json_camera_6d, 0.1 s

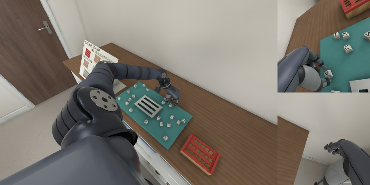R 476 140 117, 0 68 73, 86 -38 35, 96, tips 15 -12 123, 21 106 124, 4 106 125, -13 107 122, -28 104 102. L 214 72 769, 0 68 73, -90 -31 29, 9, tips 15 -29 125, 15 -64 126, 6 -43 74, -10 -40 66, -22 -39 59. Base. Head 59 47. Camera 652, 0 -68 -73
{"right": {"position": [0.476, 0.140, 0.117], "rotation": [-0.518, -0.627, 0.582, 0.855, -0.379, 0.353], "gripper": 0.096, "thumb": [0.015, -0.012, 0.123], "index": [0.021, 0.106, 0.124], "middle": [0.004, 0.106, 0.125], "ring": [-0.013, 0.107, 0.122], "little": [-0.028, 0.104, 0.102]}, "left": {"position": [0.214, 0.072, 0.769], "rotation": [-0.426, 0.665, -0.614, -0.905, -0.313, 0.289], "gripper": 0.009, "thumb": [0.015, -0.029, 0.125], "index": [0.015, -0.064, 0.126], "middle": [0.006, -0.043, 0.074], "ring": [-0.010, -0.040, 0.066], "little": [-0.022, -0.039, 0.059]}, "base": [0.000, 0.000, 0.000], "head": [1.025, 0.823]}

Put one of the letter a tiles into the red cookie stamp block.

{"right": {"position": [0.475, 0.140, 0.117], "rotation": [-0.518, -0.627, 0.582, 0.855, -0.380, 0.352], "gripper": 0.096, "thumb": [0.015, -0.012, 0.123], "index": [0.021, 0.106, 0.124], "middle": [0.004, 0.106, 0.125], "ring": [-0.013, 0.107, 0.122], "little": [-0.028, 0.104, 0.102]}, "left": {"position": [0.213, 0.076, 0.775], "rotation": [-0.426, 0.665, -0.613, -0.905, -0.313, 0.289], "gripper": 0.010, "thumb": [0.015, -0.029, 0.125], "index": [0.015, -0.065, 0.126], "middle": [0.006, -0.043, 0.074], "ring": [-0.010, -0.040, 0.066], "little": [-0.021, -0.039, 0.059]}, "base": [0.000, 0.000, 0.000], "head": [1.024, 0.823]}
